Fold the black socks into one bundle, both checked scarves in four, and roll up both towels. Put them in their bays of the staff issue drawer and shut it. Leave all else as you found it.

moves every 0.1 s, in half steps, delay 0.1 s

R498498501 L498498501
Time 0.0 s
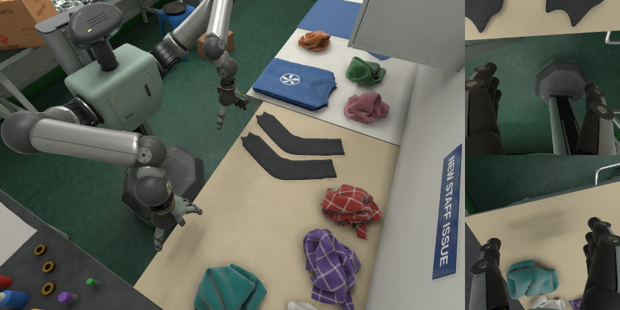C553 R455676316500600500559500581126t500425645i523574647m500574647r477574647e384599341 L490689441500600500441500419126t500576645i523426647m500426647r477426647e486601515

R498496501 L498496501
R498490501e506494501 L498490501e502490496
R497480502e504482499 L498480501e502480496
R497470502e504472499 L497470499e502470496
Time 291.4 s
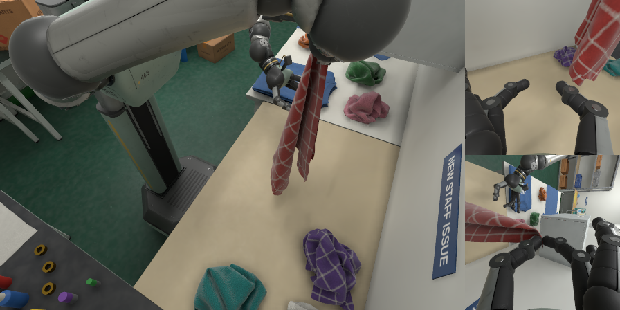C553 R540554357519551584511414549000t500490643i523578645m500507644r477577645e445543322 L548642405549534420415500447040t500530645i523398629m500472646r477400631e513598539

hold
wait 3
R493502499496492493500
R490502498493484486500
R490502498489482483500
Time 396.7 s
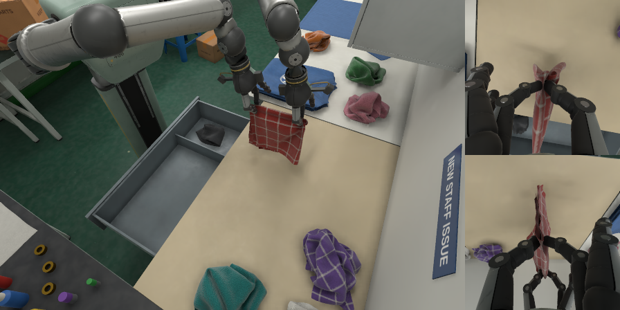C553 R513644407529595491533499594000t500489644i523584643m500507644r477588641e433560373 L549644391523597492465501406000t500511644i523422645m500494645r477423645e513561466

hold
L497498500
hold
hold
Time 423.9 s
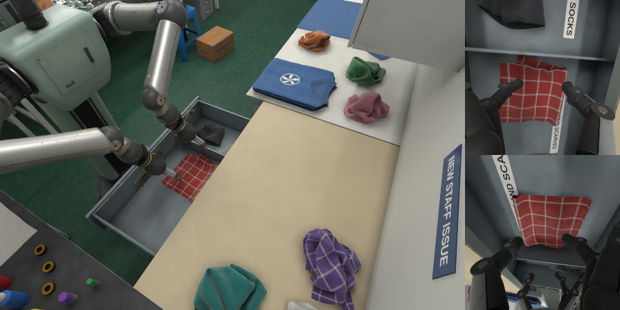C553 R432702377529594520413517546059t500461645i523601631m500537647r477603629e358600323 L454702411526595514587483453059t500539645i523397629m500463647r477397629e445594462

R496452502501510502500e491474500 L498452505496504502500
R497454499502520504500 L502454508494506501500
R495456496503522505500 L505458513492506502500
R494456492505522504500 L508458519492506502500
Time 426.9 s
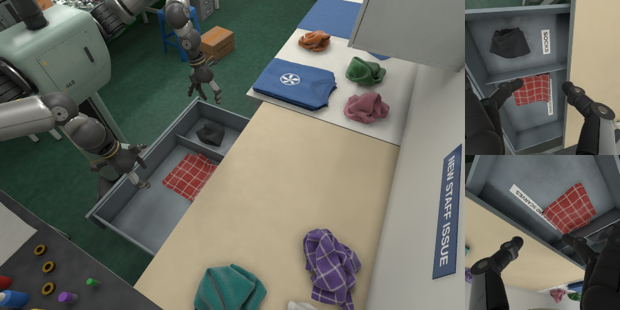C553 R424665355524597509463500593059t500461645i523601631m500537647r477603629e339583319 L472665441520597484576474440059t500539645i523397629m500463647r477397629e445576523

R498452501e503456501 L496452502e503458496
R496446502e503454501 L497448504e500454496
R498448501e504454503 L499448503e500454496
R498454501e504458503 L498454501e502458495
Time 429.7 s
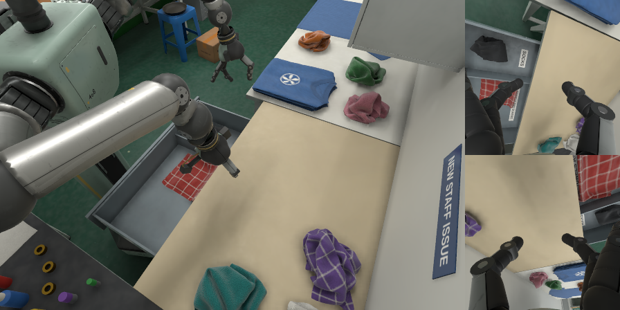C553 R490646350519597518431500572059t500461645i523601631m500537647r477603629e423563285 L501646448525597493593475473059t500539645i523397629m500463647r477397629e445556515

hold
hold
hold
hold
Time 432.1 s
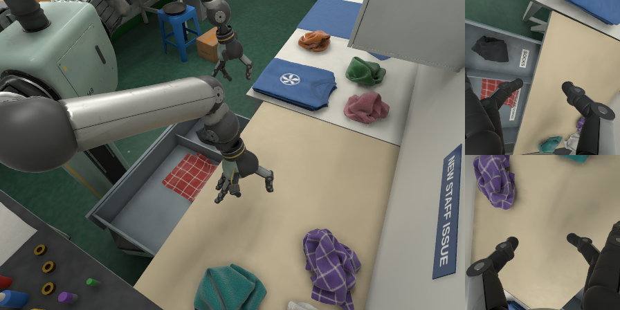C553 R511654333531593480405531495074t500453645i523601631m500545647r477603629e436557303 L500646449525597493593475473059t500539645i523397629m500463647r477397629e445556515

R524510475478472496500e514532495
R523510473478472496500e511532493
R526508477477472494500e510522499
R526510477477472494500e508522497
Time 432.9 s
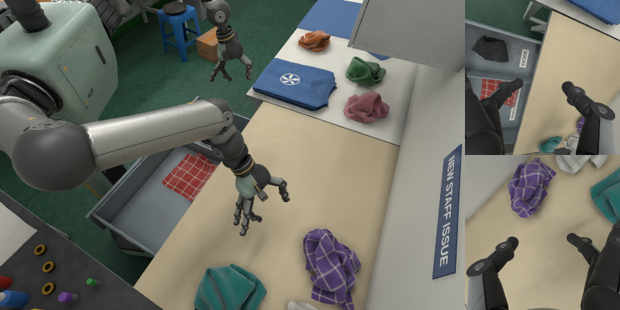C553 R524659323548582469421526445074t500453645i523601631m500545647r477603629e438567301 L500646449525597493593475473059t500539645i523397629m500463647r477397629e445556515

R524510475478474496500e501526488
R524510475478472496500e499526486
R526510477479472494500e494528481
R524510475477470494500e491534475
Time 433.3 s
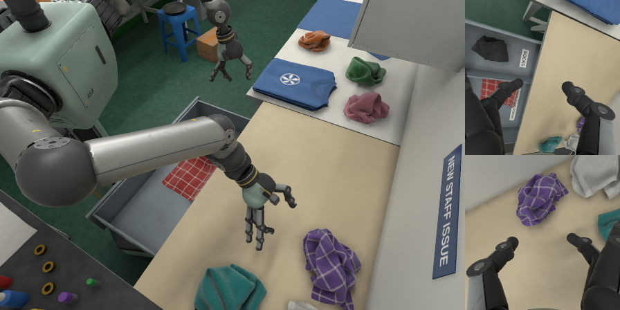C553 R530661317558575468435518426074t500453645i523601631m500545647r477603629e438571297 L500646449525597493593475473059t500539645i523397629m500463647r477397629e445556515

R523508473478472496500e489534475
R523510473478472496500e490526479
R526512475479470496500e488524479
R524510477479472496500e486524479
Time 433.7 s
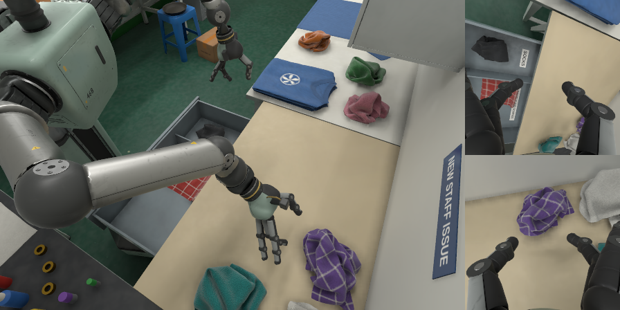C553 R536664312567568470453506412074t500453645i523601631m500545647r477603629e435578292 L500646449525597493593475473059t500539645i523397629m500463647r477397629e445556515

R514506482485480495500e490522483
R505500493
hold
hold
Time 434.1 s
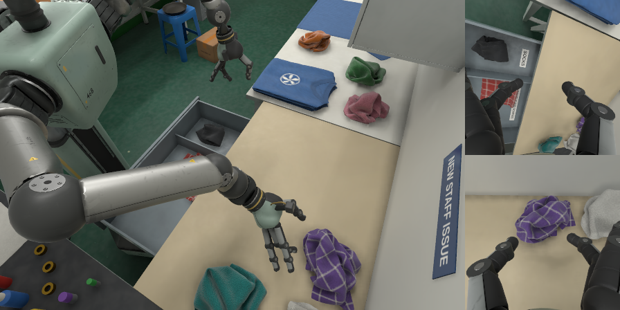C553 R539665309572564473464500407074t500453645i523601631m500545647r477603629e433581288 L500646449525597493593475473059t500539645i523397629m500463647r477397629e445556515

R511514511500500502500
R526528519
R531534523500500502500
R530532521502500502500
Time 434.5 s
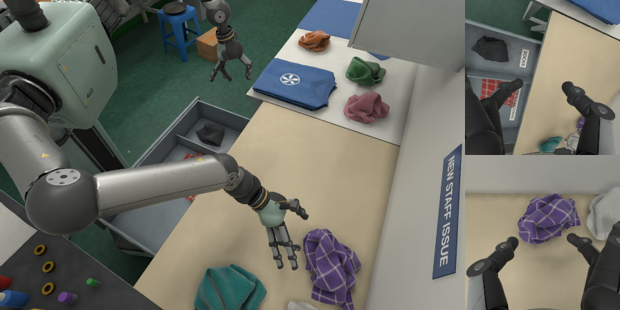C553 R543669312571565473464500407074t500453645i523601631m500545647r477603629e436583291 L500646449525597493593475473059t500539645i523397629m500463647r477397629e445556515

R526528517
R524528514500500502500
R521524508500500502500
R519522504500500502500
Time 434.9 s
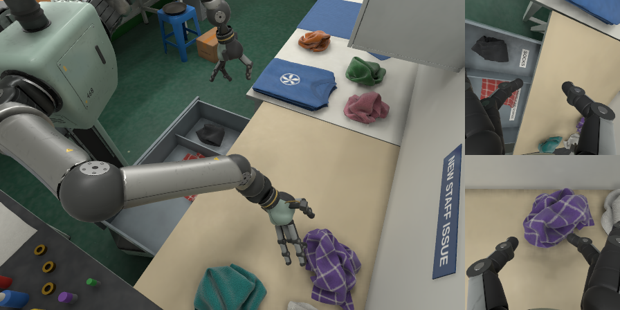C553 R549676316570566473464500407074t500453645i523601631m500545647r477603629e442588298 L500646449525597493593475473059t500539645i523397629m500463647r477397629e445556515

R518520498
R516518494
R513516493
R512518495
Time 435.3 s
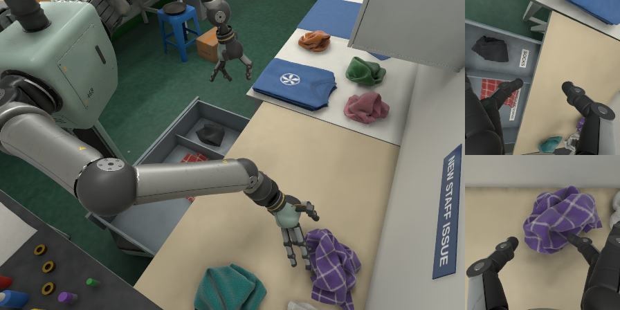C553 R554681315569567473464500407074t500453645i523601631m500545647r477603629e445592302 L500646449525597493593475473059t500539645i523397629m500463647r477397629e445556515

R514516495
R514514495
R514512495
R511510493
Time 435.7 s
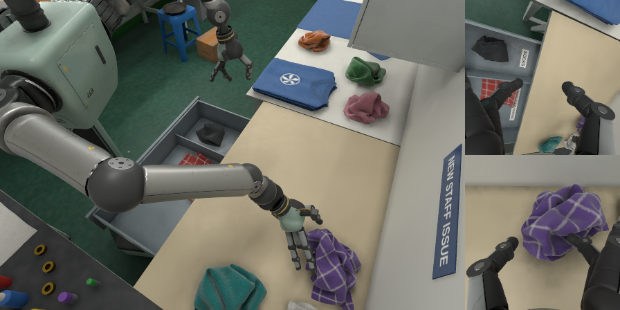C553 R557684314569567474465500406074t500453645i523601631m500545647r477603629e447595305 L500646449525597493593475473059t500539645i523397629m500463647r477397629e445556515

R511508491
R511508493
hold
hold
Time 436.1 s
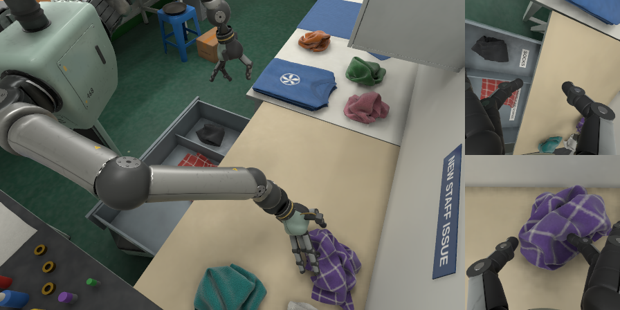C553 R560687312570567474465500406074t500453645i523601631m500545647r477603629e448598308 L500646449525597493593475473059t500539645i523397629m500463647r477397629e445556515

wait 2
Rt500502500i500502498m500499500
Rt500505500m500495500
hold
Rt500504500m500495500
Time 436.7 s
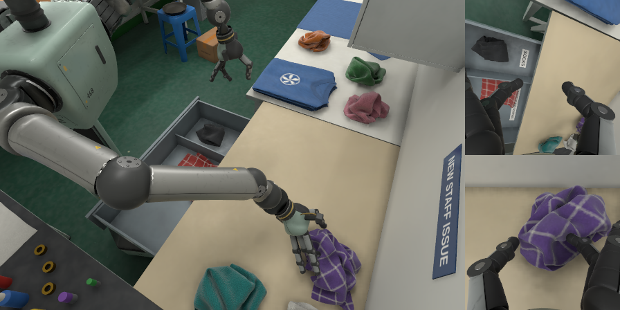C553 R560687312570567474465500406070t500456645i523600632m500543647r477603629e448598308 L500646449525597493593475473059t500539645i523397629m500463647r477397629e445556515

Rt500504500m500495500
Rt500505500m500495500
Rm500495500
Rt500505500m500495500
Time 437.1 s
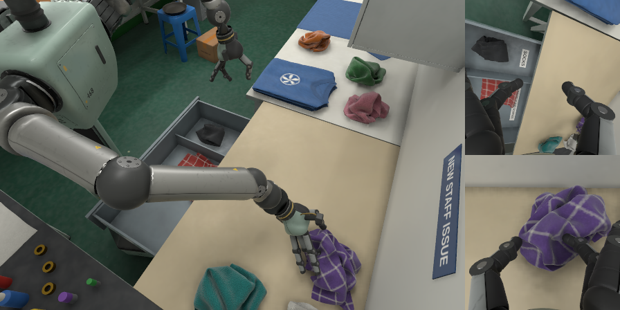C553 R560687312570567474465500406059t500460645i523600632m500537647r477603629e448598308 L500646449525597493593475473059t500539645i523397629m500463647r477397629e445556515

Rt500505500m500495500
Rt500505500m500495500
R498498500t500505500m500494500
Rt500505500m500494500
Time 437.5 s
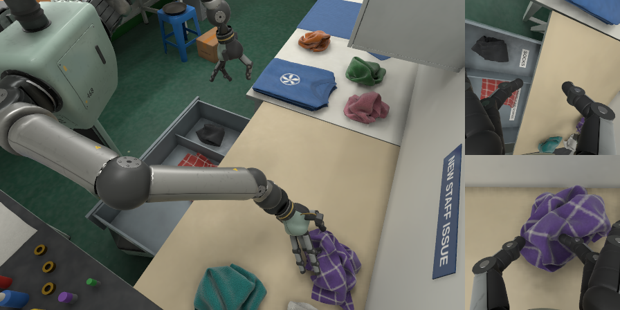C553 R560687312570567474465500406049t500465645i523600632m500532647r477603629e448598308 L500646449525597493593475473059t500539645i523397629m500463647r477397629e445556515

Rt500505500m500494500
Rt500505500m500494500
Rt500506500m500494500
Rt500506500m500494500
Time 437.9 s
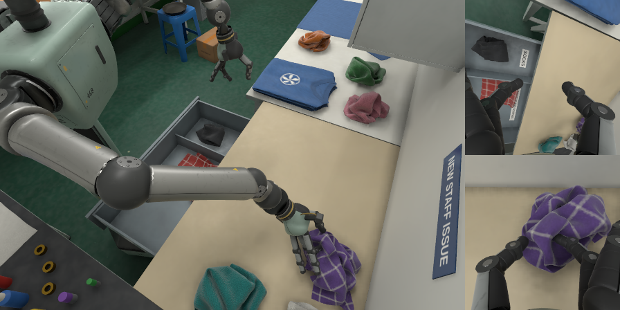C553 R560687313570567474465500406037t500470645i523600632m500525647r477603629e448598308 L500646449525597493593475473059t500539645i523397629m500463647r477397629e445556515

Rt500506500m500494500
Rt500506500m500494500
Rt500506500m500494500
Rt500506500m500494500
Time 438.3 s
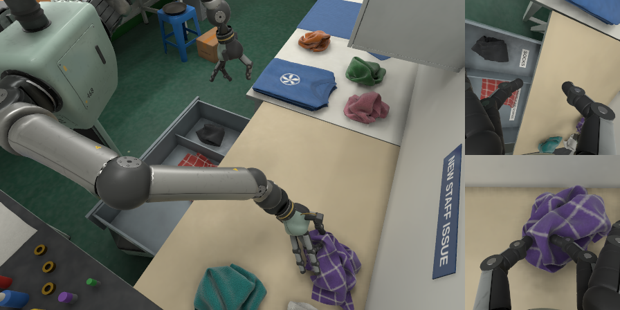C553 R560687313570567474465500406024t500477645i523600632m500518647r477603629e448598308 L500646449525597493593475473059t500539645i523397629m500463647r477397629e445556515

Rt500506500m500494500
Rt500506500m500494500
Rt500506500m500494500
Rt500506500m500493500
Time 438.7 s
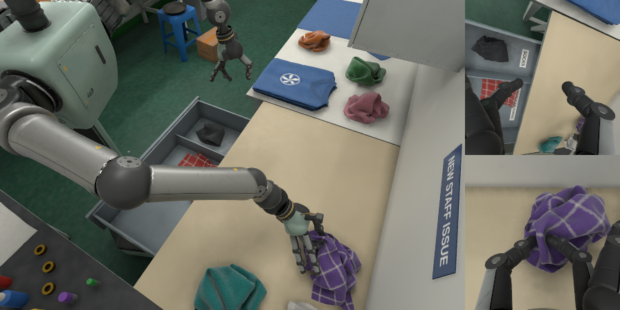C553 R560687313570567474465500406011t500483645i523600632m500512647r477603629e448598308 L500646449525597493593475473059t500539645i523397629m500463647r477397629e445556515

Rt500506500m500493500
Rt500506500m500493499
Rt500506500m500493499
Rt500506500
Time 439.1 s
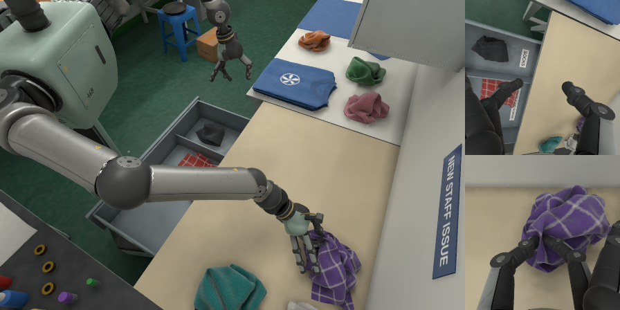C553 R560687313570567474465500406000t500489646i523600632m500506648r477603629e448598308 L500646449525597493593475473059t500539645i523397629m500463647r477397629e445556515

Rt500503499m500496498
Rt500512495i500501499m500481491r500497502
Rt500521489i500498501m500469481r500494505
Rt500527484i500495504m500460472r500494505
Ri500494504r500494505
Ri500496503r500494505
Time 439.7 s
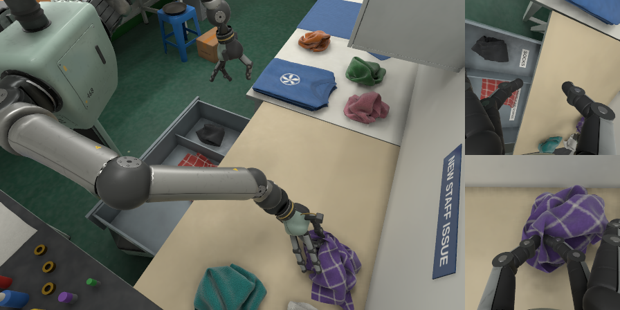C553 R560687313570567474465500406000t500490646i523594636m500506648r477597633e448598308 L500646449525597493593475473059t500539645i523397629m500463647r477397629e445556515

Ri500497502r500493505
Rr500493504
Rr500493504
R498496500i500501499r500493504
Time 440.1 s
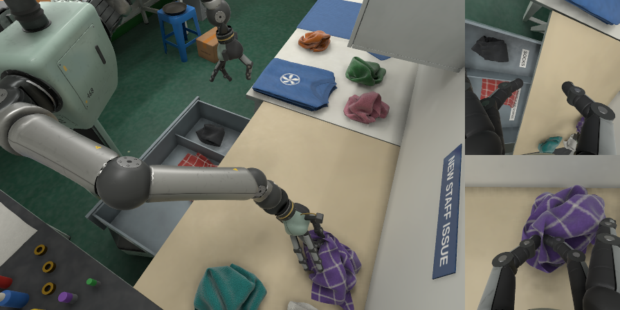C553 R560687313570567474465500406000t500490646i523587641m500506648r477589639e448598308 L500646449525597493593475473059t500539645i523397629m500463647r477397629e445556515

R496484500r500493504
R496472502r500493504
R494464503r500494503
R492462505r500495502
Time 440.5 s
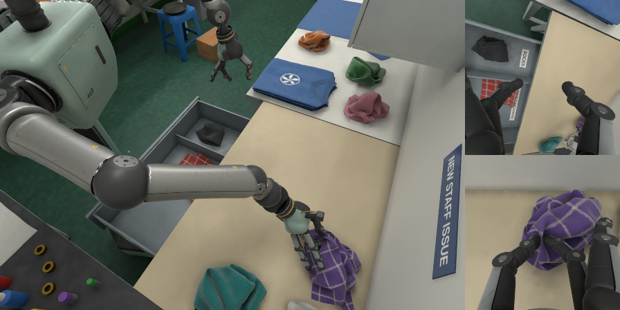C553 R560683313570567474465500406000t500490646i523584643m500506648r477581644e448596307 L500646449525597493593475473059t500539645i523397629m500463647r477397629e445556515

R493462507
R493460507
R491460507
R489458509
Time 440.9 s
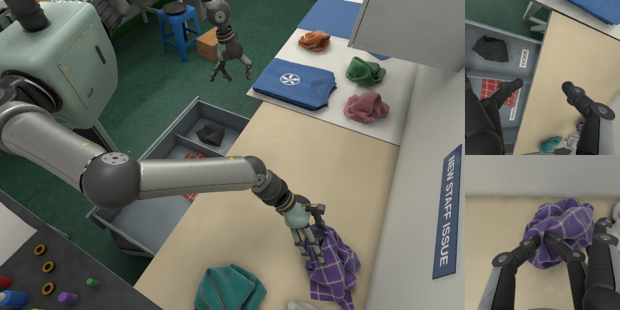C553 R559675314570567473465500407000t500490646i523584643m500506648r477577645e447591305 L500646449525597493593475473059t500539645i523397629m500463647r477397629e445556515

R489456509
R489454509
R487452509500498498500
R485450512500496496500
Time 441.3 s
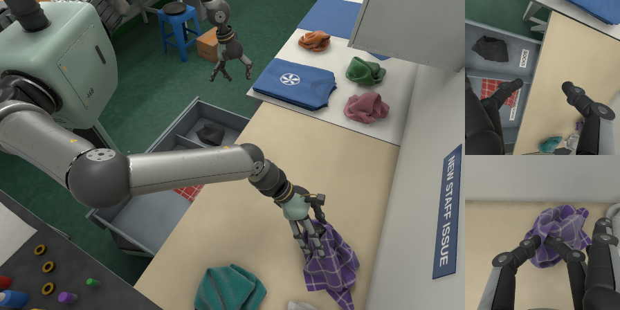C553 R557666316570567473465500406000t500490646i523584643m500506648r477577645e445585303 L500646449525597493593475473059t500539645i523397629m500463647r477397629e445556515

R486446516499494494500
R484446516499494494500
R482444520497494494500
R480440522497494494500
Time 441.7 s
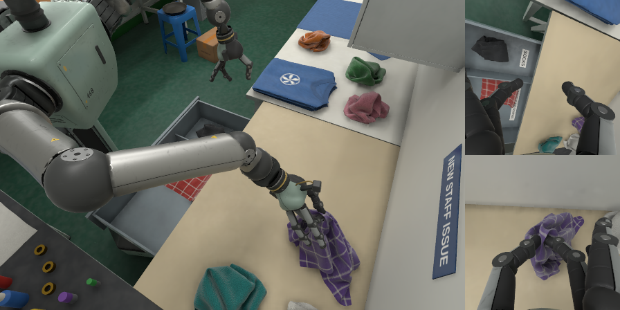C553 R554655319573564476469501405000t500490646i523584643m500506648r477577645e441579299 L500646449525597493593475473059t500539645i523397629m500463647r477397629e445556515

R481440526499492494500
R479440526499492494500
R479438526497494494500e486466497
R477436529497494494500
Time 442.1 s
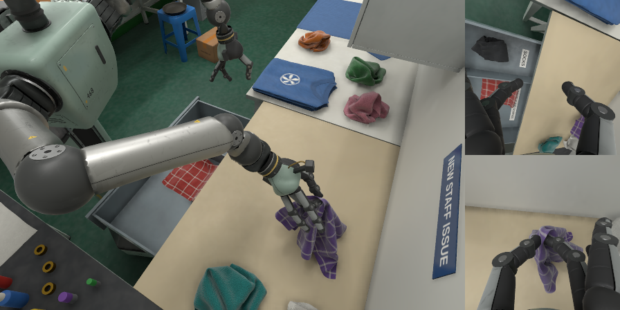C553 R550642325577560479474501404000t500490646i523584643m500506648r477577645e437573295 L500646449525597493593475473059t500539645i523397629m500463647r477397629e445556515

R477436531499494494500
R477438531499494494500
R475436533499494494500
R475438533498494496500
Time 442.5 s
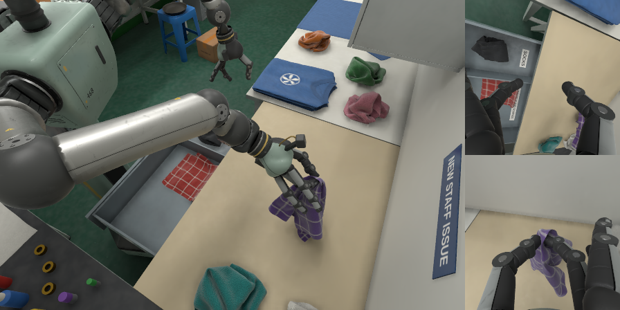C553 R545629331581556482478501402000t500490646i523584643m500506648r477577645e433566294 L500646449525597493593475473059t500539645i523397629m500463647r477397629e445556515

R477438534497494494500
R477440534499494494500
R478442536499492494500
R478444536499492494500
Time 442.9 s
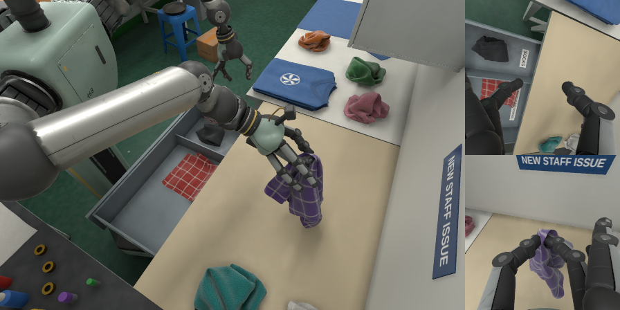C553 R540616339584553486483500401000t500490646i523584643m500506648r477577645e430560294 L500646449525597493593475473059t500539645i523397629m500463647r477397629e445556515

R478444538499490494500
R478442542499490494500e489472507
R476442545499490492500t500526485e489470511
R477442547499492492500
